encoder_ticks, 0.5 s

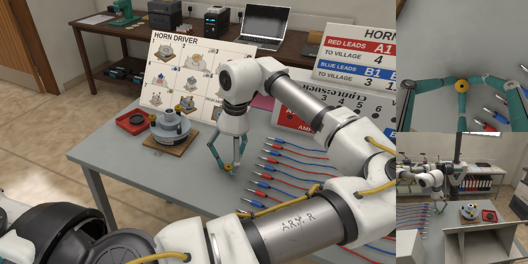R joints 121 60 -95 106 -81 95 -43, 540 -248 835, 0 0 -100, -3 -100 0, 23, tips 0 -18 199, 16 9 200, -15 9 200. Torso joints 153. Base. Camera 0 -333 1385, 75 25 -61, 32 -95 0
3427,2735,962,3254,1127,3134,1561,23,0,-18,199,16,9,200,-15,9,200,153,0,0,2048

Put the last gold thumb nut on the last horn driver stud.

3476,2652,1020,3192,1183,3215,1406,5,0,-6,196,1,1,194,-1,0,195,153,0,0,2048
